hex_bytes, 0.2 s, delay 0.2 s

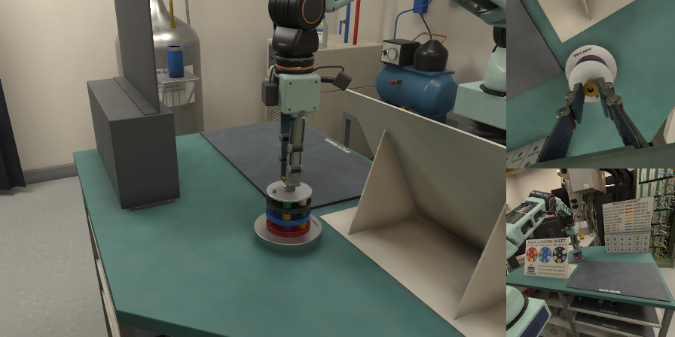R 65 333 733, -1 100 1, 23 1 -97, 25. Base. Camera 470, 0 41 91, 100 0 0

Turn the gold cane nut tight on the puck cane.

8008008008038028A9E1D800800800
